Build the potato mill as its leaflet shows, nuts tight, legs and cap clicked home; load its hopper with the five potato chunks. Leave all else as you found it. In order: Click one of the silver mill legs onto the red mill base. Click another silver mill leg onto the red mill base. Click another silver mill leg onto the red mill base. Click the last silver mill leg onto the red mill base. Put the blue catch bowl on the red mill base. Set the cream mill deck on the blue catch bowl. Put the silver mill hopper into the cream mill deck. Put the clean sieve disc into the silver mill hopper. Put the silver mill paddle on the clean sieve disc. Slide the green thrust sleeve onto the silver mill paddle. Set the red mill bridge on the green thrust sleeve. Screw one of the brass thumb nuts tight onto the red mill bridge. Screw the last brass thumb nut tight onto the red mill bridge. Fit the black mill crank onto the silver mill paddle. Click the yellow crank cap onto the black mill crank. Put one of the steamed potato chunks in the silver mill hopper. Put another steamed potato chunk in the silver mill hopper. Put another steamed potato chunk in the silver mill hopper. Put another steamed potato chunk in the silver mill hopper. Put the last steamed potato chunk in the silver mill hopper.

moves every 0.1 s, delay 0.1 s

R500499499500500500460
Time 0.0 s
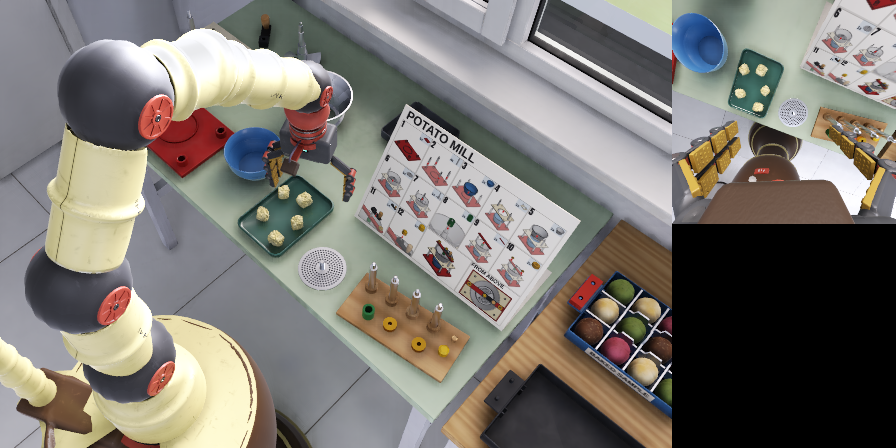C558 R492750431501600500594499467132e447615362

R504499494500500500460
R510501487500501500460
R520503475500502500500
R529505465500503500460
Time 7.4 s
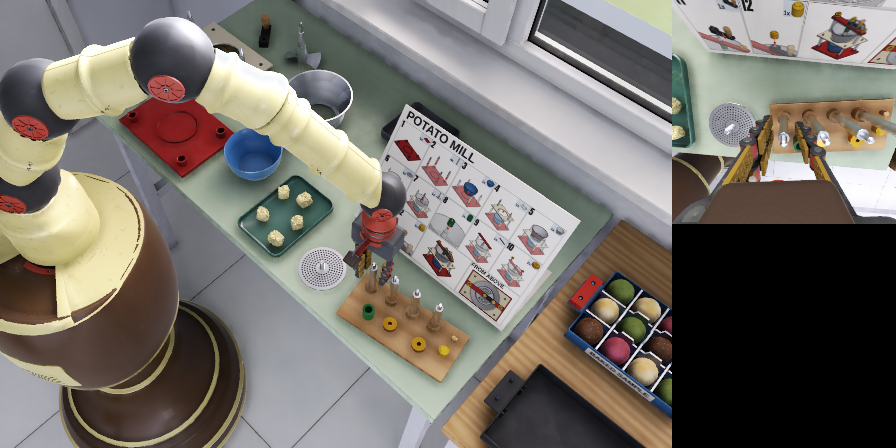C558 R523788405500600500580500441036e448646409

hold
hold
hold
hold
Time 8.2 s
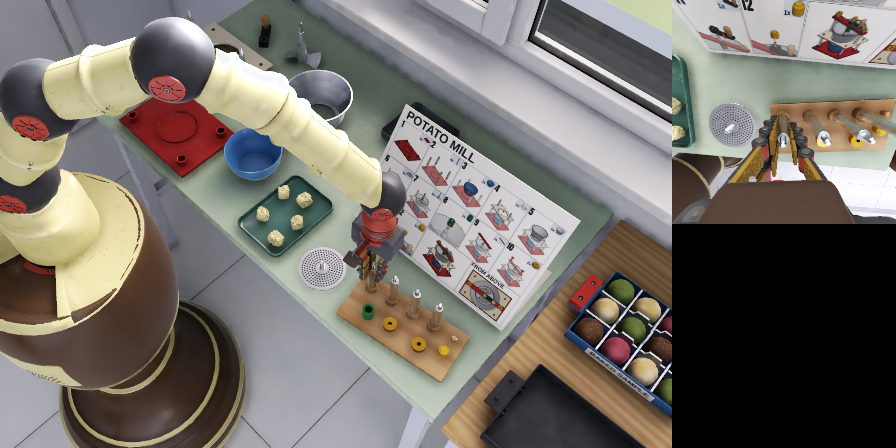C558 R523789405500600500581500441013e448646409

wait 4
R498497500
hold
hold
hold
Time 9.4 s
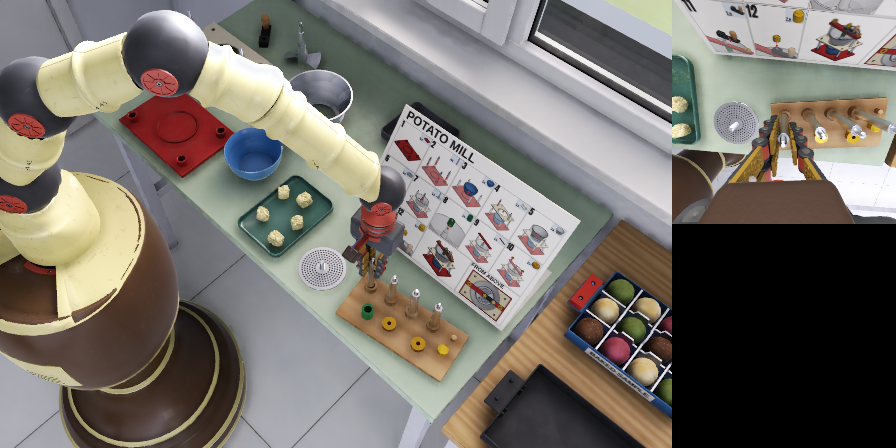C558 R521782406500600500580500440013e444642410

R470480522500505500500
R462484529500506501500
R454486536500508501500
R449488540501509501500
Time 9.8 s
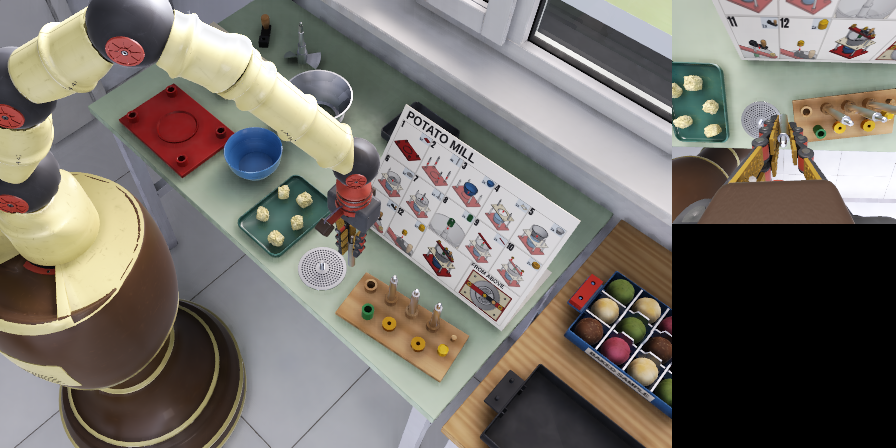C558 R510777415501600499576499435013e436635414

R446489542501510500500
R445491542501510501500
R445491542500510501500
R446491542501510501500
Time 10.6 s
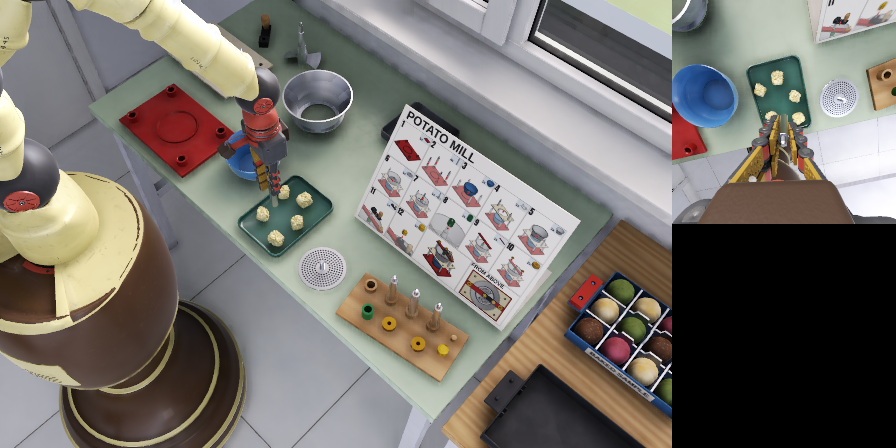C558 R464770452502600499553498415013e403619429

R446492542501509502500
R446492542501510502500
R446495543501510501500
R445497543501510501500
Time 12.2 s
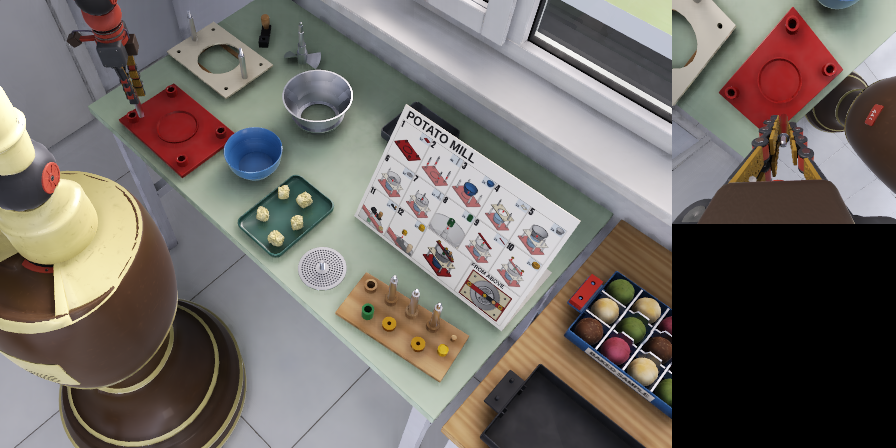C558 R380774521502600499503499400013e372622459

R481514516501504501500
R491516508
R498512502
R500504500501500501500
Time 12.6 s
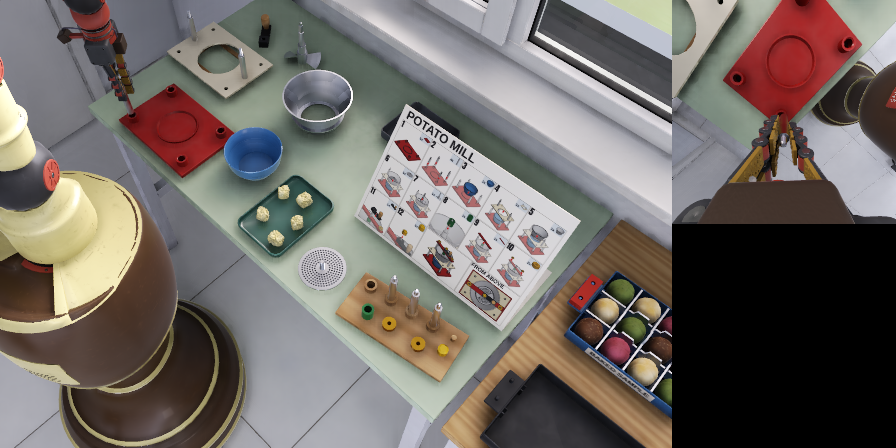C558 R375781526501600499499499400013e370626466

R500498500
hold
hold
hold
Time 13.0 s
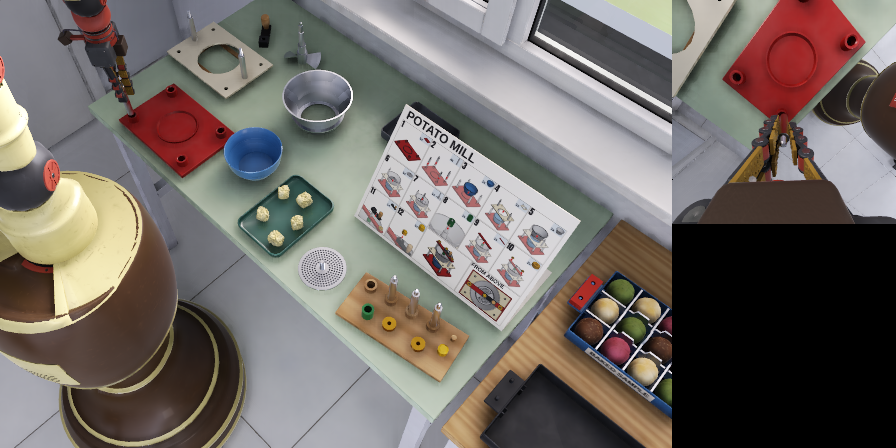C558 R375781526500600500499500400013e370626466

hold
R502499499
R503499499
hold
hold
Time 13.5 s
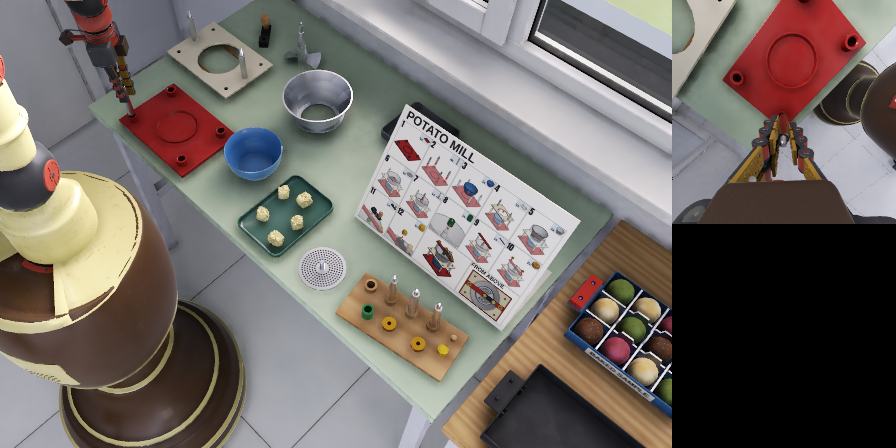C558 R375781526500600500499500400013e371626466

hold
R499500501
R497502503
R498505502
R499507500
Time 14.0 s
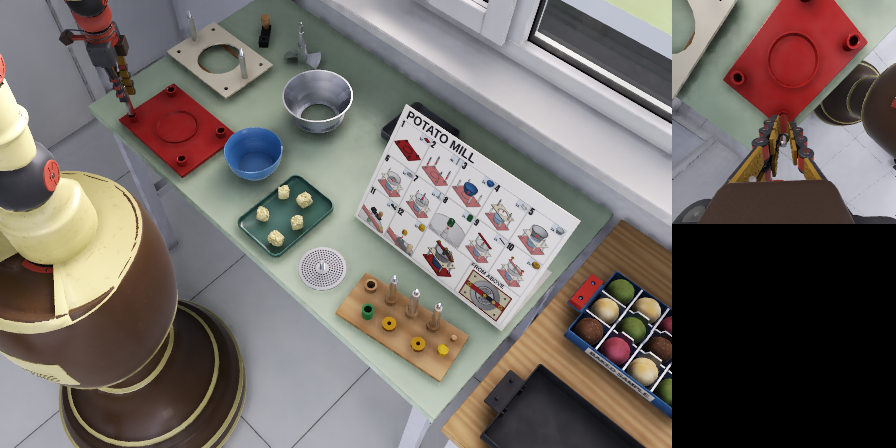C558 R375782527500600500499500400013e370627468

R501509498
R501509498
R500509499
R500507499
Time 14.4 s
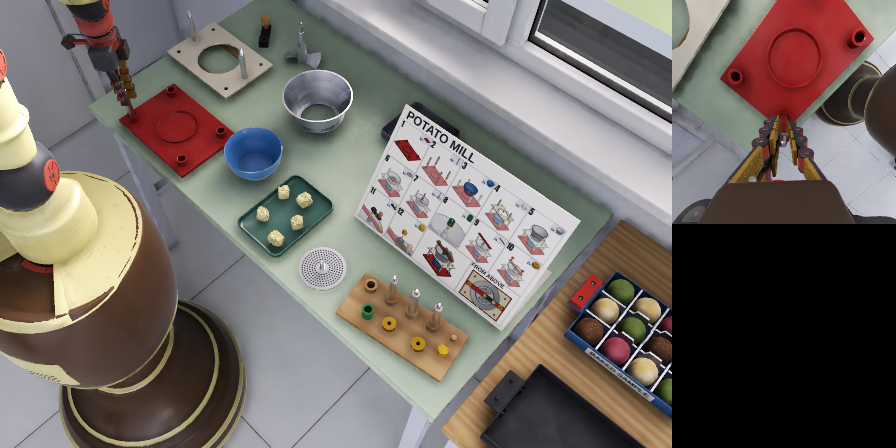C558 R375786527500600500499500400013e371629470

R500504499
hold
hold
hold
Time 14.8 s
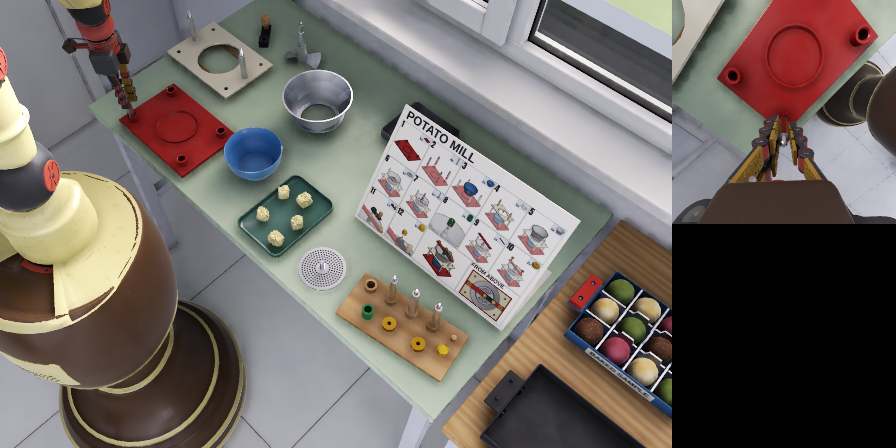C558 R375787527500600500499500400013e371630471

R501499500
R501498500500500500514
R501498500500500500511
hold
hold
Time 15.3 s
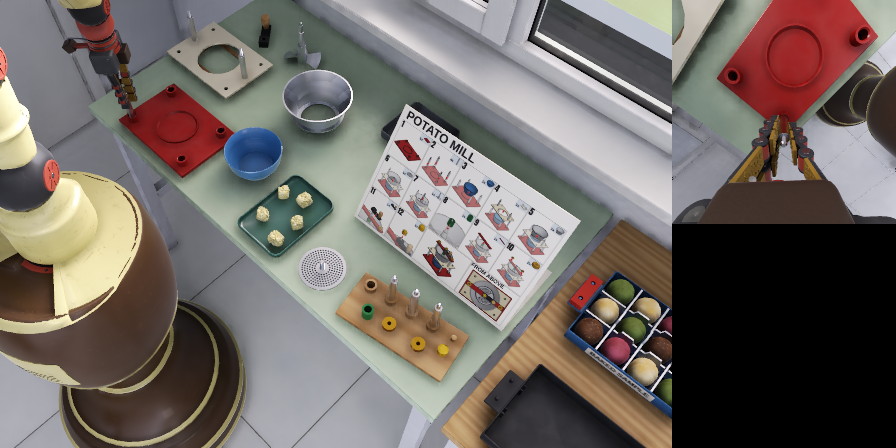C558 R375787527500600500499500400013e371630471

hold
hold
hold
hold
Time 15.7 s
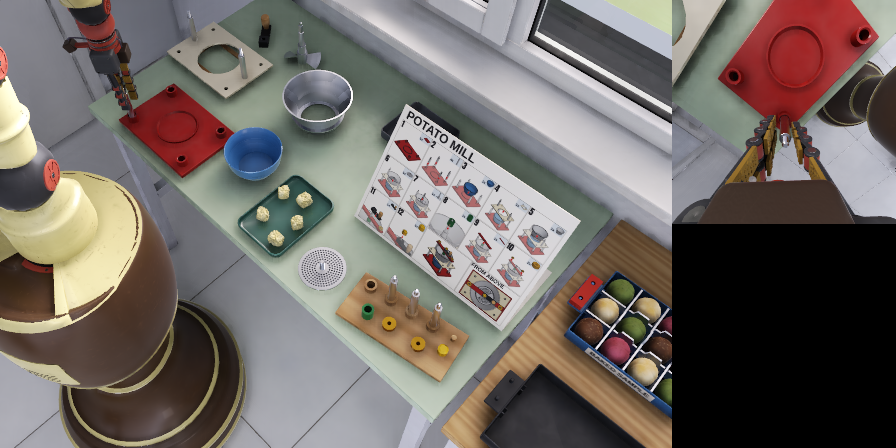C558 R375787527500600500499500400024e371630471

hold
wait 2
R500489499
R500478499500500500512
R501464499
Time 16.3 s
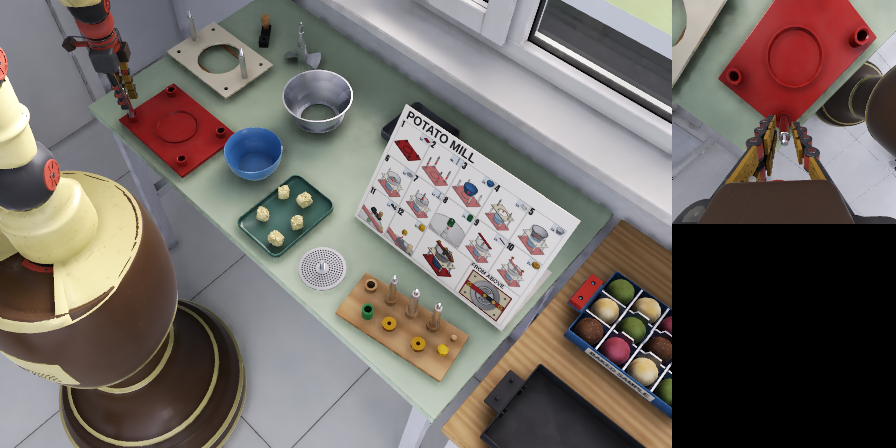C558 R375784527500600500499500400024e370628468

R503459497
R508464493500499501500
R514474488500498501500
R524484481500496500500
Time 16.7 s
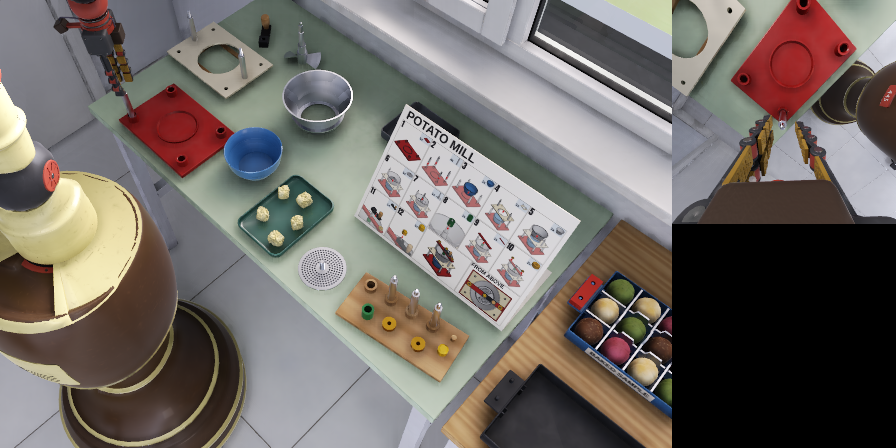C558 R377770525500600501501501400036e371621457

R533489474500494500500
R542494465499493500500
R549497460499492500500
R552499457499491499500
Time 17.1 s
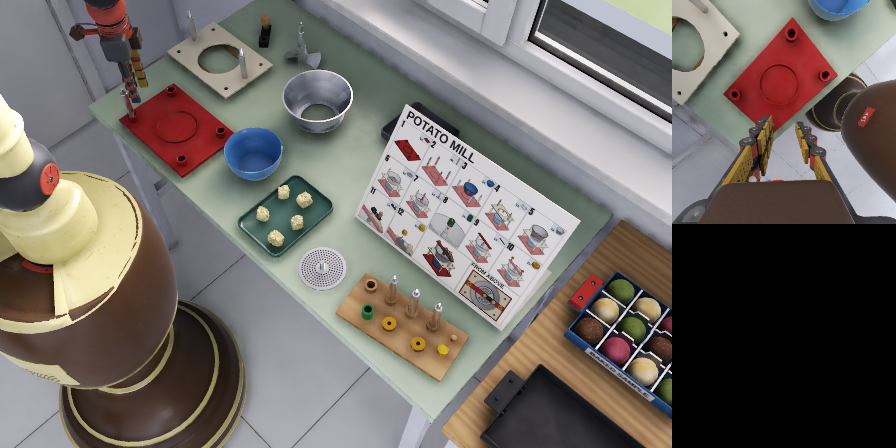C558 R393768512499600500510501401036e376617448

R553499457500491499500
R553499457500491499500
R553499457500491499500
R553500457499491499500
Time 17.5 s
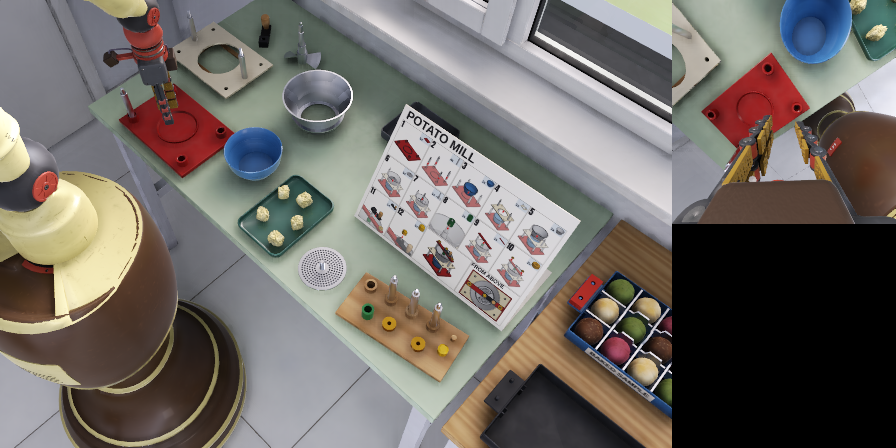C558 R414768495499600501523502403036e382616439

R553500457499491498500
R553500456499491498500
R553499456499491498500
R554499457499491499500
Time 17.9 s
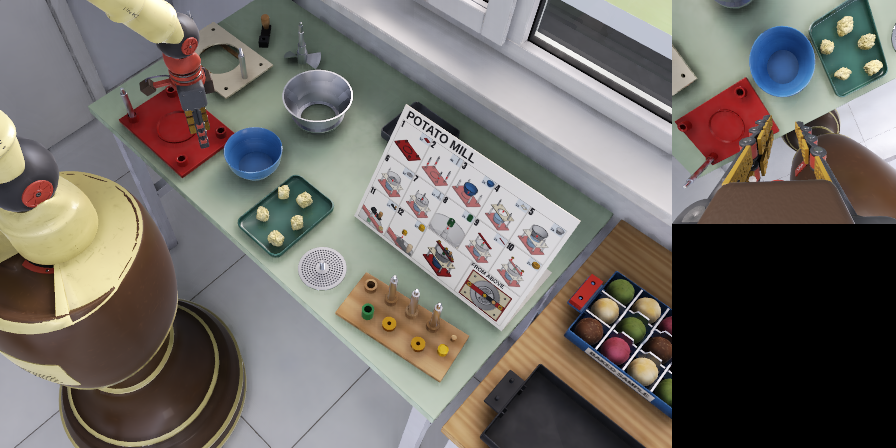C558 R435768478499600502535502406036e388616434

R554500457499491499500
R554500457499491498500
R553500457498491498500
R553499457498491498500
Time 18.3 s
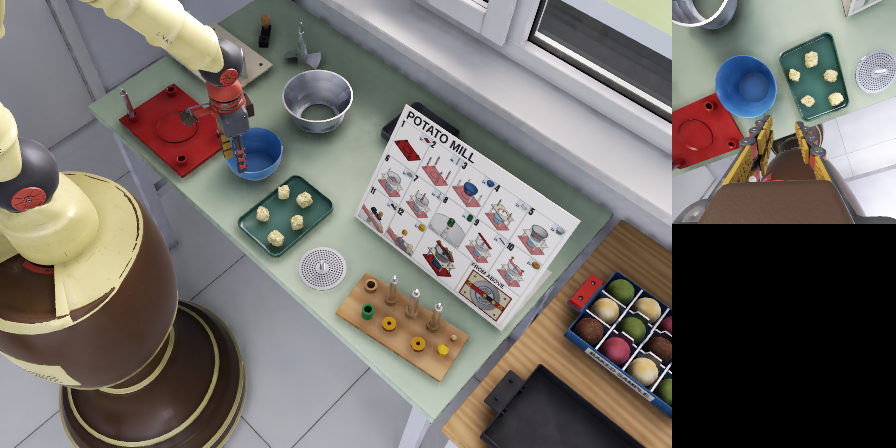C558 R453768463499600502545502411036e396617431

R553499457499491498500
R553499457499491498500
R553500457499491499500
R553500458499491499500
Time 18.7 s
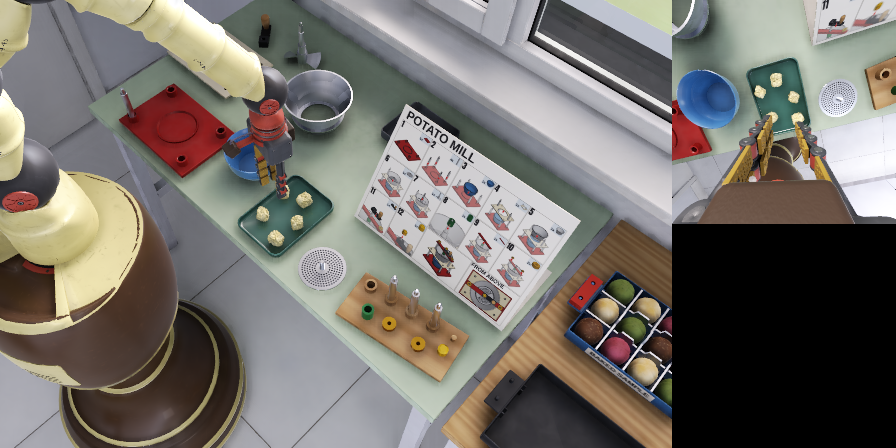C558 R477768443499600501557502418036e411621425

R553500458499491499500
R553499458499491498500
R553499457499491498500
R552499457499491499500
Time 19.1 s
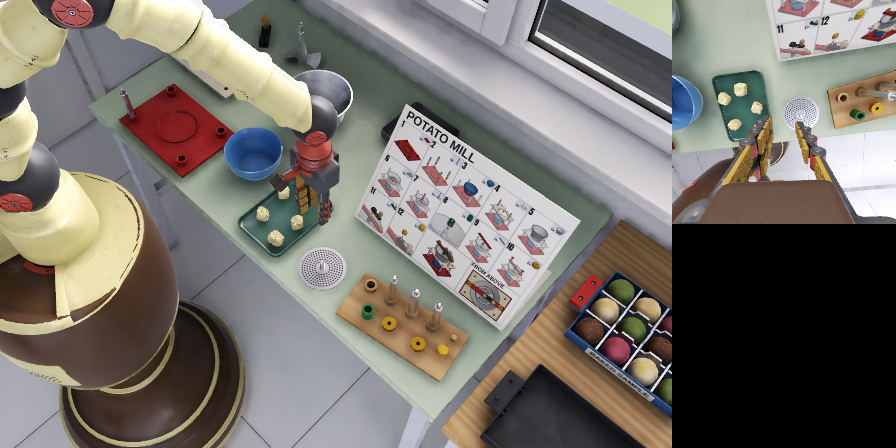C558 R496769428499600501566502425036e420625421

R553499457499491499500
R553500457499491499500
R552501458499491498500
R548504461499492498500
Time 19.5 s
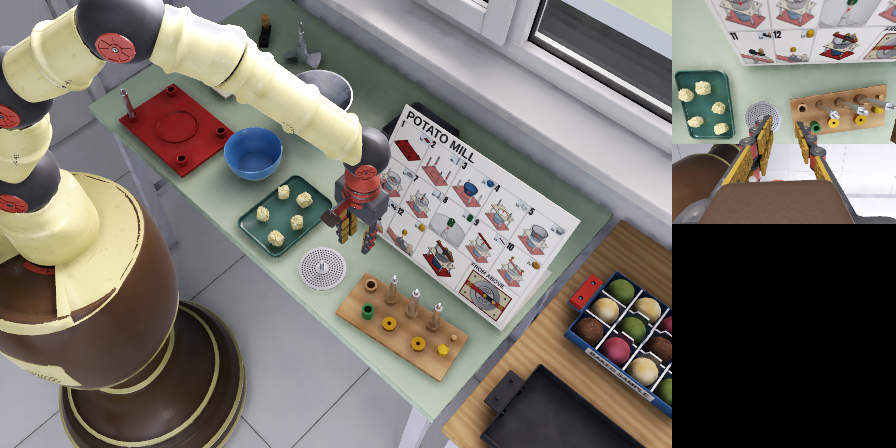C558 R519769409499600501575501434036e437635411

R542507466499493498500
R531509475499495499500
R521507483500497499500
R510503491500498499500
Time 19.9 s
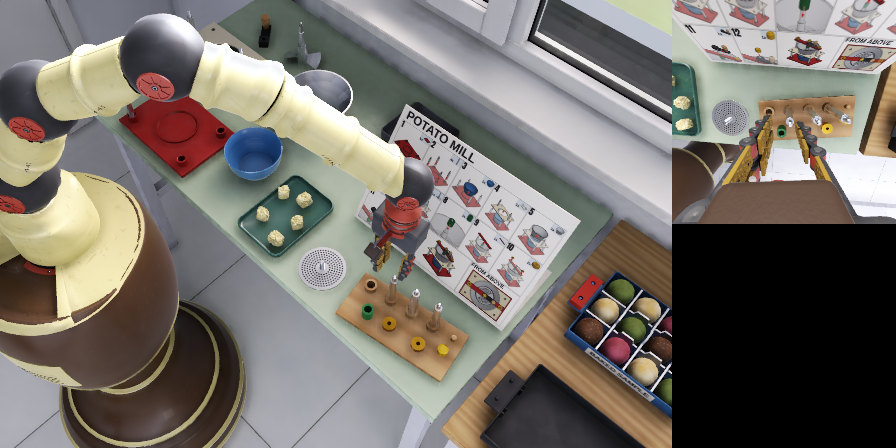C558 R533772398499600500580501440036e447644406

R503500497
hold
hold
hold
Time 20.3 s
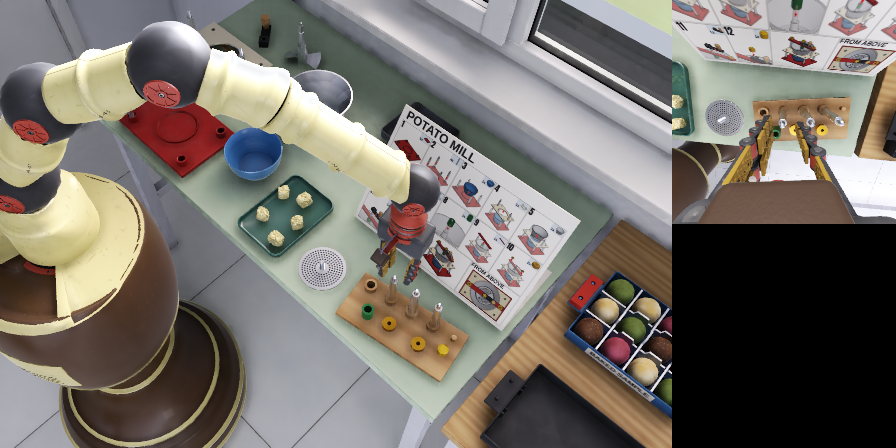C558 R534773397500600500581500441036e447645406

hold
hold
R498498499
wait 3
R498508500
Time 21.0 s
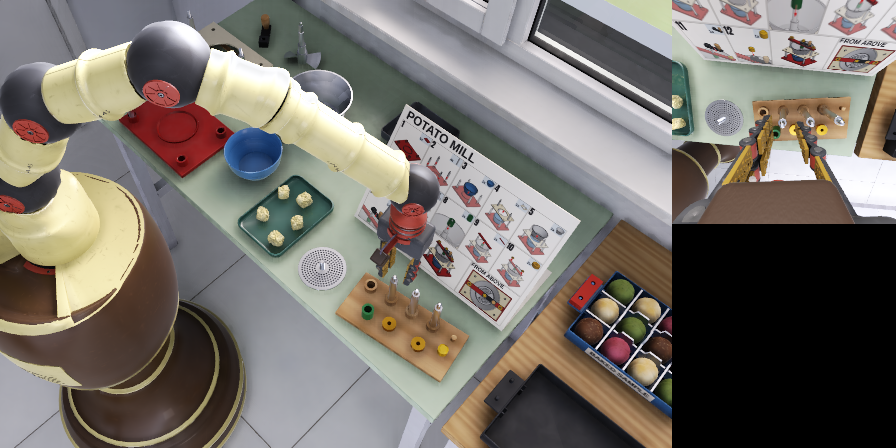C558 R534773397500600500581500441036e447645406

R497517500
R497527500
R498528500
R497527500
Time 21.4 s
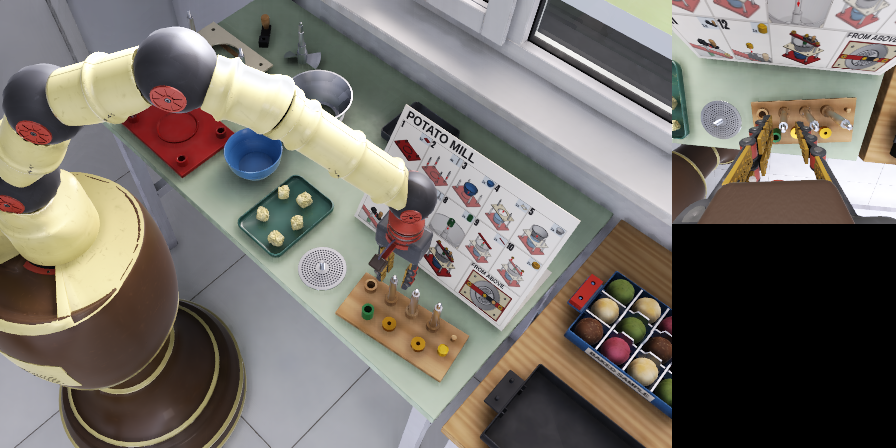C558 R533781397499600500581501441036e451649405

R498521499
R498510499
R498503499
hold
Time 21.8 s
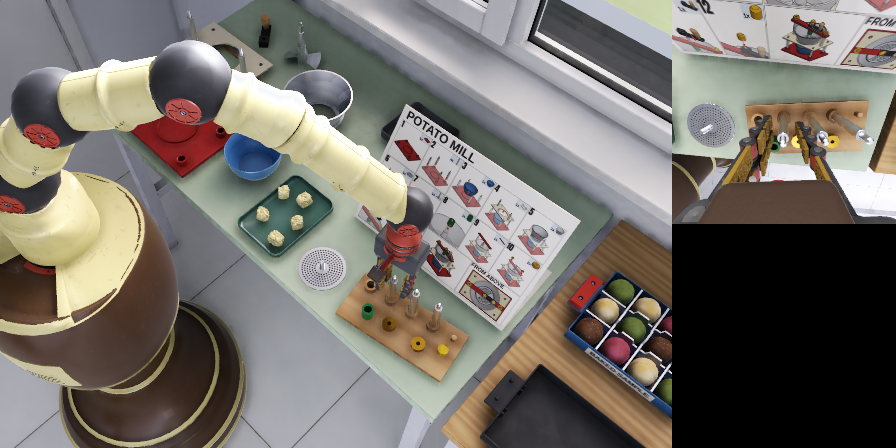C558 R533789397499600500581501441036e452652405

R499498500500500500472
hold
hold
hold
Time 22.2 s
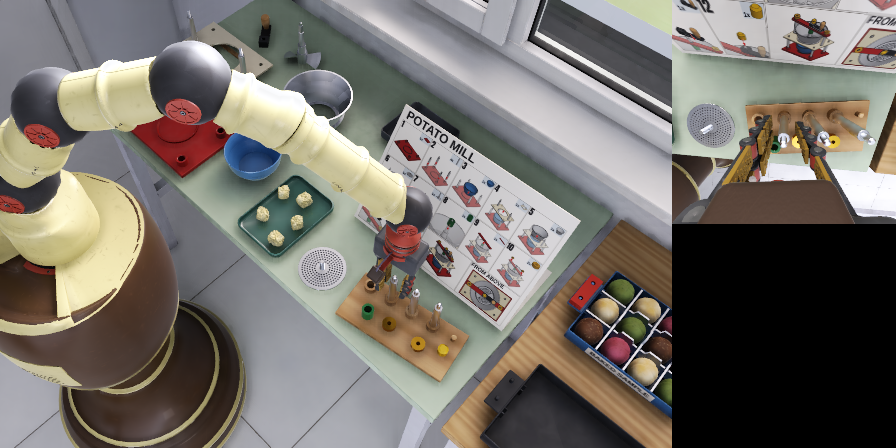C558 R533789397499600500581501441035e453652405

hold
hold
hold
hold
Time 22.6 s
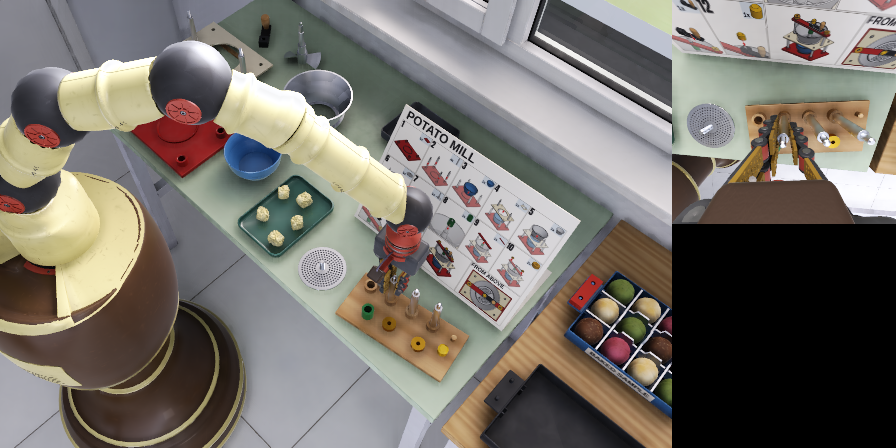C558 R533789397499600500581501441014e453652405

hold
hold
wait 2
R498488500
R496478502
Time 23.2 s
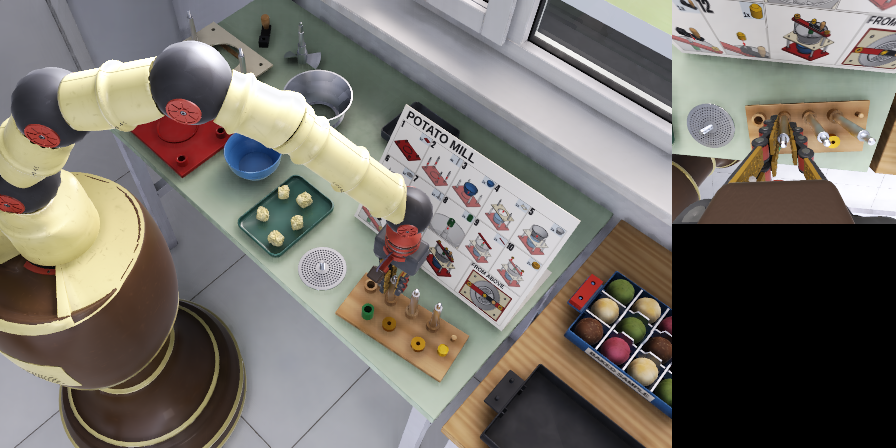C558 R533789397499600500581501441013e452652405

R491473508500502499500
R484477515500504500500
R478482523500505500500
R473486529500506501500
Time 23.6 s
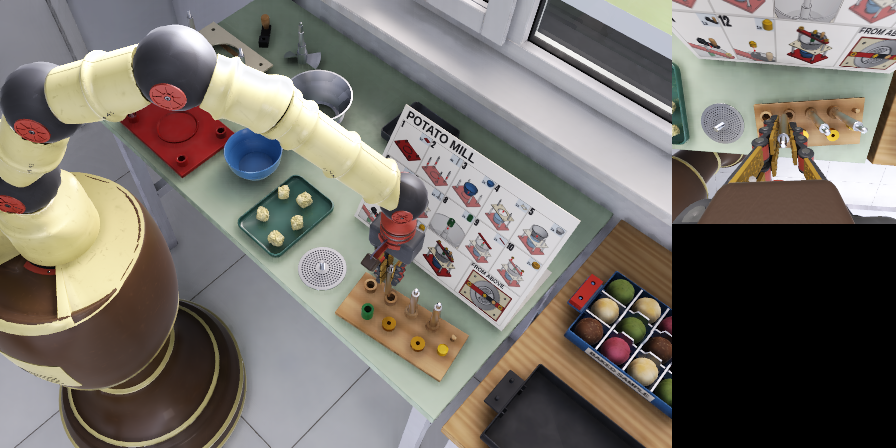C558 R530781400500600500579500439013e447646407

R464489537500508501500
R457490544500509501500
R453489549500510500500
R452489550501510500500
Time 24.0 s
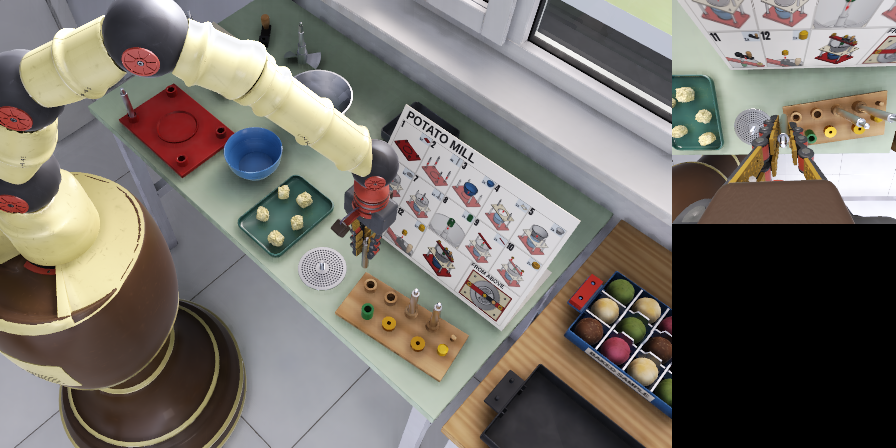C558 R514776417500600499571499430013e435635417

R452490550501510501500
R452490550501511501500
R453490550501511501500
R452490551501510501500
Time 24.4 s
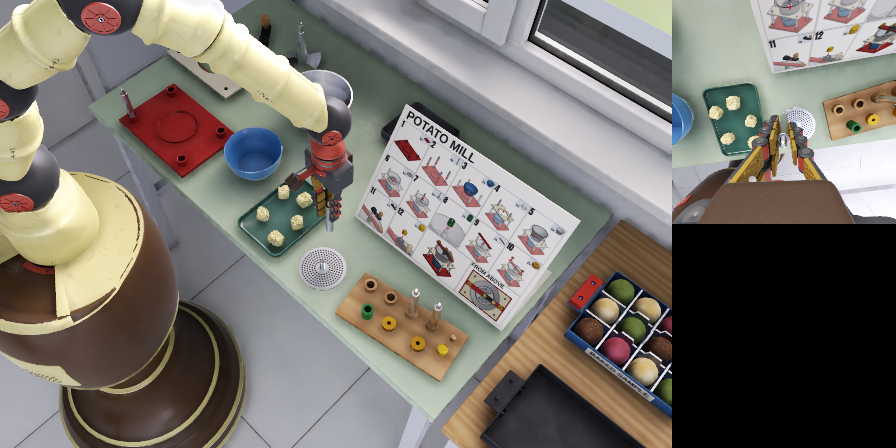C558 R496773438501600499560499420013e422627426

R452490550501510501500
R452490551501511501500
R452490550501511501500
R453491551501510501500
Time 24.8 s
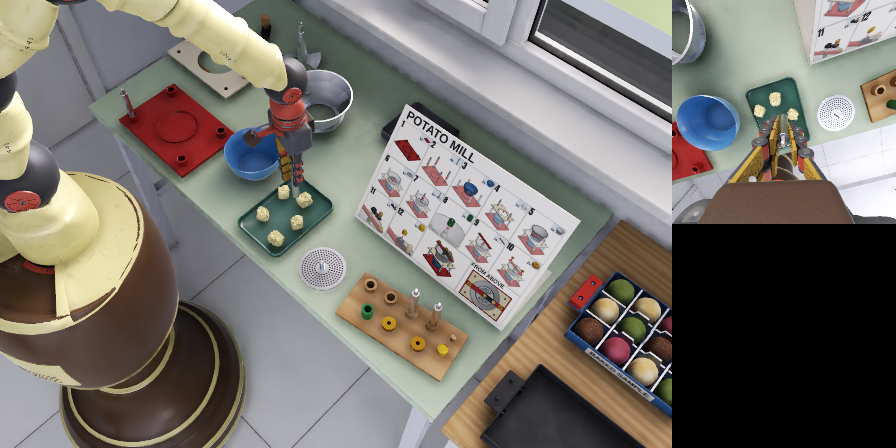C558 R477769459501600499548499412013e410622433

R452494551501510501500
R452496551501511501500
R452497551501511501500
R452498551501511501500
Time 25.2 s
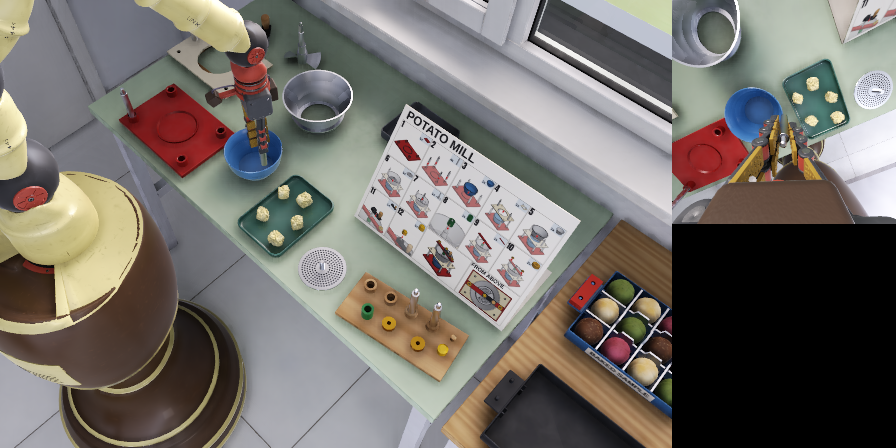C558 R458768480501600499534499406013e400620440

R452498551501510501500
R452498551501510501500e487500524
R453499551501511501500
R453502552501511501500
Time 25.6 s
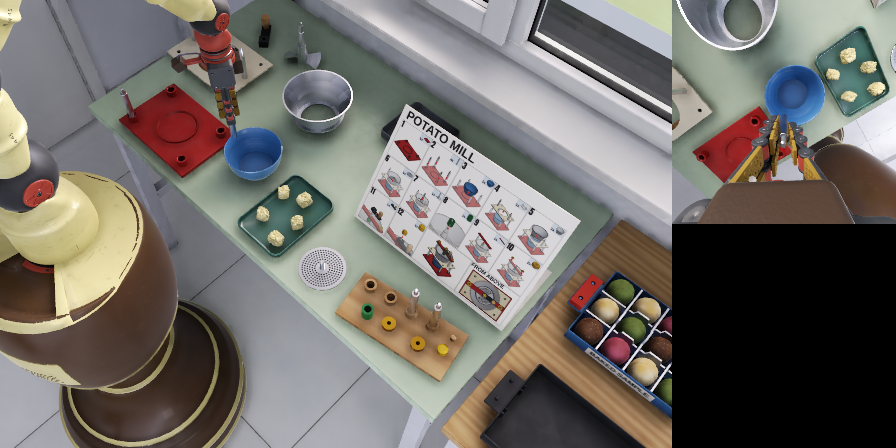C558 R439768501501600499520498402013e394620449

R453506551501510501500
R453506552502510501500
R453507551502511501500
R453507551502511501500
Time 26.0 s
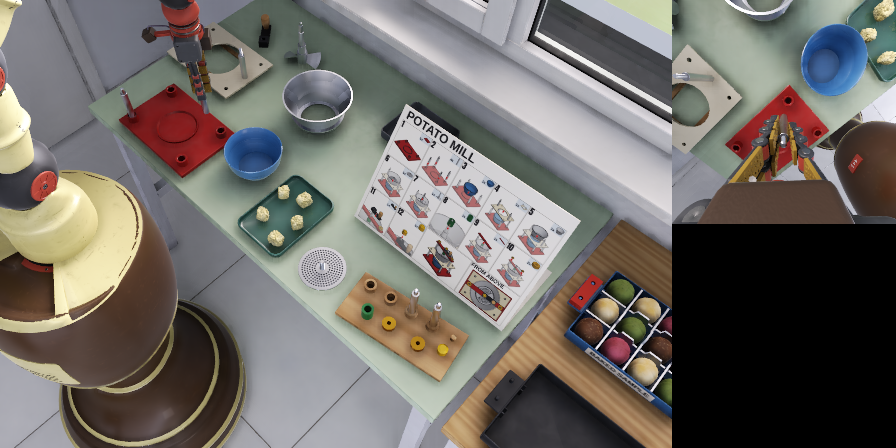C558 R421770522501600499506499400013e388624461

R454507550501510501500
R456508549501510501500
R463509541501508501500
R472511532501506501500
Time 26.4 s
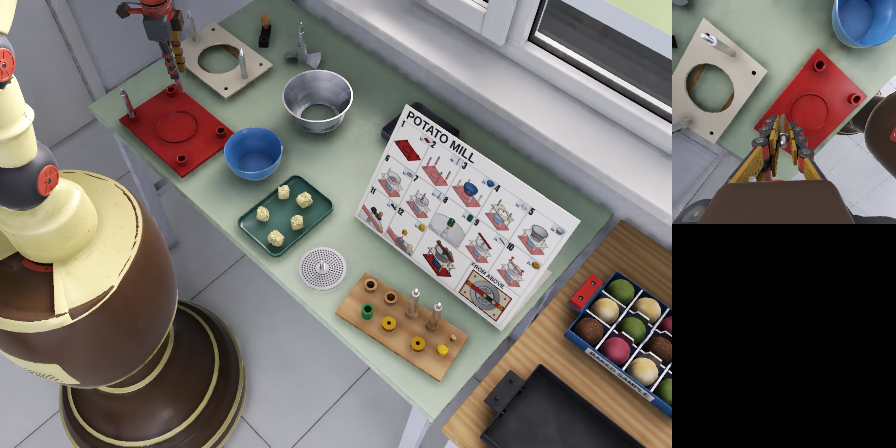C558 R403774542501600499491499400013e382630474

R483514519502504501500
R492516510
R498512503501501500500
hold
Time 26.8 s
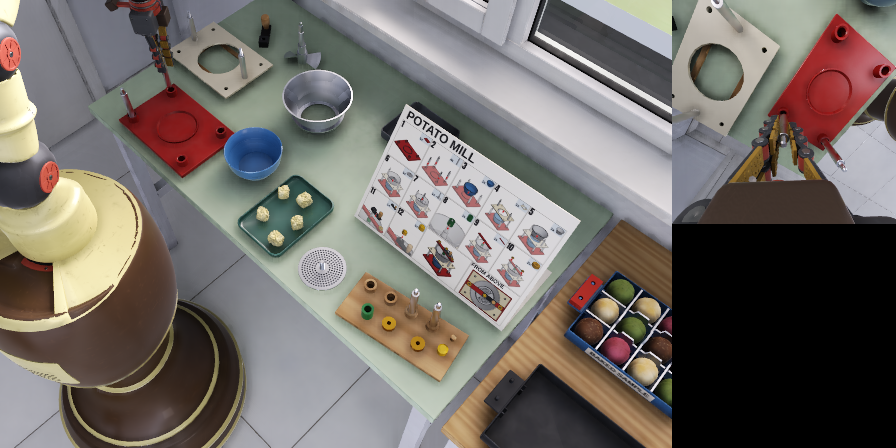C558 R396780549500600500486500401013e381634480

hold
hold
hold
hold
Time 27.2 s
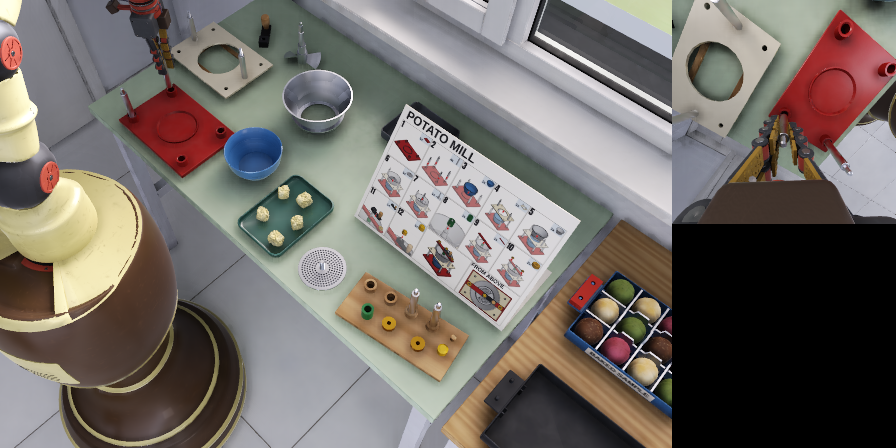C558 R396781549500600500486500401013e381634480

R501498499
R502498498
hold
hold
R501498499
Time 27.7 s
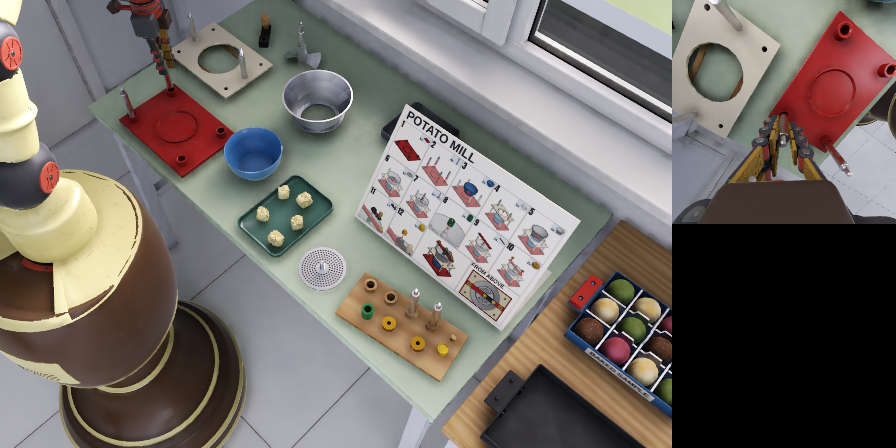C558 R397781549500600500486500401013e381634480

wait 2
R501501499
R501503498
R501506498
R500508498
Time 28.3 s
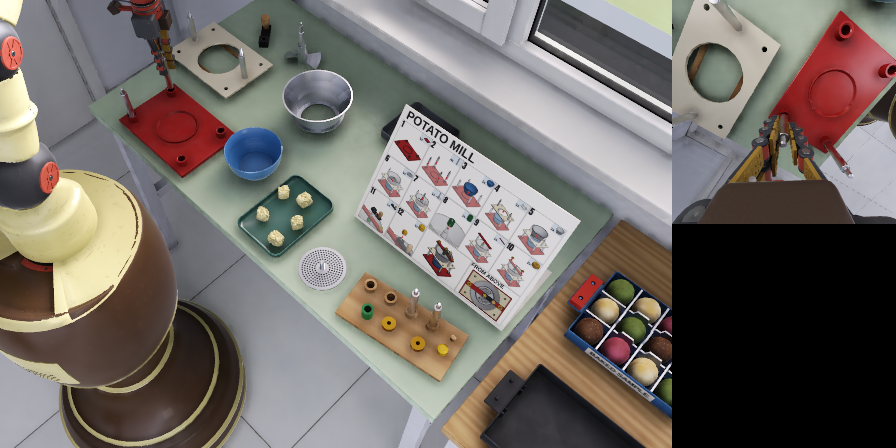C558 R397782549500600500486500401013e381635480

R500509498
R500509498
R501509499
R501507499
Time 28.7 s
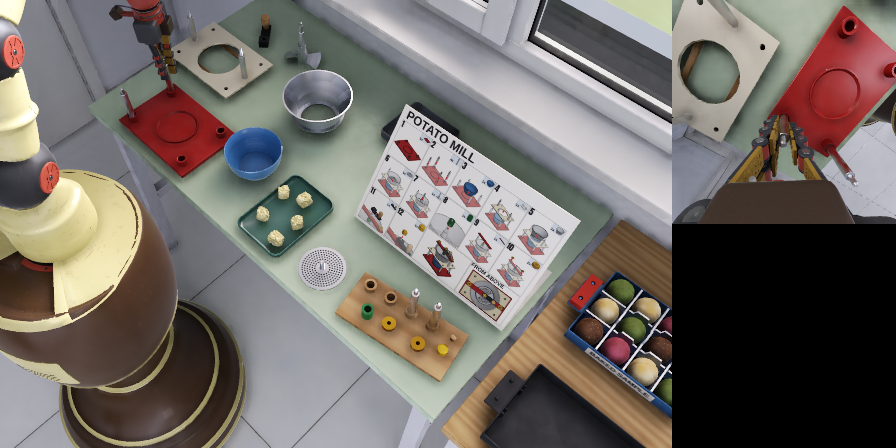C558 R397786549500600500486500401013e382638483

R501503499
R501502499
hold
hold
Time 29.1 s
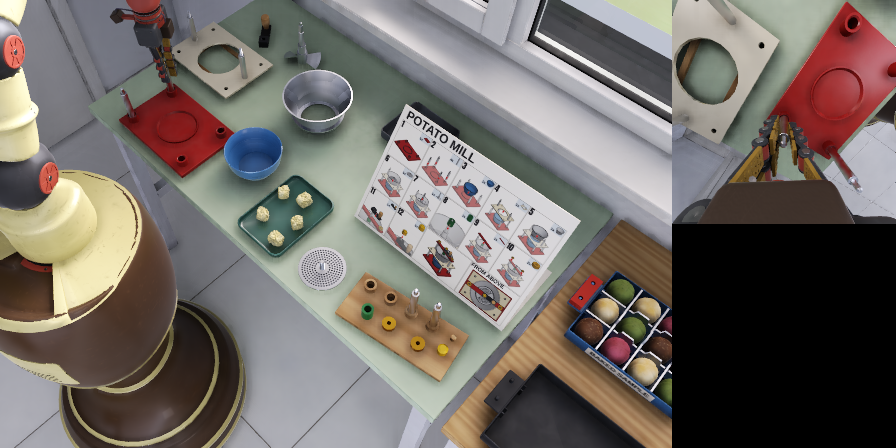C558 R397787549500600500486500401013e382638483

R501500499
R501498499500500500514
R501498499500500500511
hold
hold
